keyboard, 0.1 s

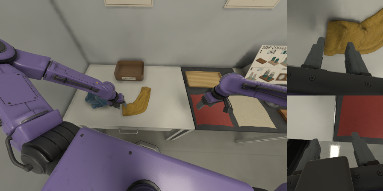R 360 515 250, 0 100 0, 97 0 23, 64. L -151 610 293, 21 98 4, 96 -21 19, 42. Base. Head 17 58. Camera 1475, 0 85 53, 100 0 0

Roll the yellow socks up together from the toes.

L> d2 f10 x5
